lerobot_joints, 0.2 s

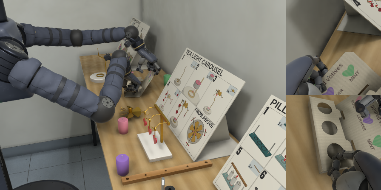R joints 52 14 -57 94 42 -87 38, 526 21 803, -24 1 -97, 89 41 -21, 0, tips 33 78 94, 29 110 121, 5 40 64, -10 38 59, -22 37 55. L joints 75 24 -69 71 70 -67 4, 662 77 869, -8 7 -99, -77 63 10, 31, tips 16 -16 107, 16 -80 108, 6 -43 74, -10 -40 66, -22 -39 60. Torso joints 606. Base. Camera 155 -1129 1355, 33 85 -42, 93 -38 -2
{"right_j1.pos": 52.4, "right_j2.pos": 14.2, "right_j3.pos": -57.1, "right_j4.pos": 93.6, "right_j5.pos": 42.2, "right_j6.pos": -87.0, "right_j7.pos": 37.9, "right_grip.pos": 0, "right_thumb_x.pos": 33.0, "right_thumb_y.pos": 77.8, "right_thumb_z.pos": 94.4, "right_index_x.pos": 28.6, "right_index_y.pos": 110.2, "right_index_z.pos": 121.4, "right_middle_x.pos": 5.4, "right_middle_y.pos": 40.5, "right_middle_z.pos": 64.1, "right_ring_x.pos": -9.8, "right_ring_y.pos": 37.5, "right_ring_z.pos": 59.0, "right_little_x.pos": -21.7, "right_little_y.pos": 37.2, "right_little_z.pos": 54.7, "left_j1.pos": 74.9, "left_j2.pos": 23.6, "left_j3.pos": -69.5, "left_j4.pos": 70.8, "left_j5.pos": 69.8, "left_j6.pos": -67.5, "left_j7.pos": 4.1, "left_grip.pos": 32, "left_thumb_x.pos": 15.7, "left_thumb_y.pos": -15.9, "left_thumb_z.pos": 106.9, "left_index_x.pos": 15.6, "left_index_y.pos": -79.7, "left_index_z.pos": 107.8, "left_middle_x.pos": 6.2, "left_middle_y.pos": -43.4, "left_middle_z.pos": 73.8, "left_ring_x.pos": -9.9, "left_ring_y.pos": -40.2, "left_ring_z.pos": 66.0, "left_little_x.pos": -21.6, "left_little_y.pos": -39.2, "left_little_z.pos": 59.9, "t1.pos": 606.3, "forward.pos": 0.0, "left.pos": 0.0, "turn_left.pos": 0.0}

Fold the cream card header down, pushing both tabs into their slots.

{"right_j1.pos": 52.3, "right_j2.pos": 14.4, "right_j3.pos": -56.0, "right_j4.pos": 91.1, "right_j5.pos": 45.9, "right_j6.pos": -86.1, "right_j7.pos": 34.2, "right_grip.pos": 0, "right_thumb_x.pos": 32.6, "right_thumb_y.pos": 77.7, "right_thumb_z.pos": 94.6, "right_index_x.pos": 28.4, "right_index_y.pos": 108.6, "right_index_z.pos": 121.6, "right_middle_x.pos": 5.4, "right_middle_y.pos": 40.5, "right_middle_z.pos": 64.0, "right_ring_x.pos": -9.8, "right_ring_y.pos": 37.6, "right_ring_z.pos": 58.8, "right_little_x.pos": -21.5, "right_little_y.pos": 37.2, "right_little_z.pos": 54.7, "left_j1.pos": 74.9, "left_j2.pos": 23.5, "left_j3.pos": -69.5, "left_j4.pos": 70.5, "left_j5.pos": 70.0, "left_j6.pos": -67.6, "left_j7.pos": 3.7, "left_grip.pos": 31, "left_thumb_x.pos": 15.9, "left_thumb_y.pos": -15.9, "left_thumb_z.pos": 106.7, "left_index_x.pos": 15.6, "left_index_y.pos": -76.3, "left_index_z.pos": 106.9, "left_middle_x.pos": 6.1, "left_middle_y.pos": -43.2, "left_middle_z.pos": 74.5, "left_ring_x.pos": -9.9, "left_ring_y.pos": -40.1, "left_ring_z.pos": 66.2, "left_little_x.pos": -21.3, "left_little_y.pos": -39.2, "left_little_z.pos": 60.2, "t1.pos": 605.9, "forward.pos": 0.0, "left.pos": 0.0, "turn_left.pos": 0.0}
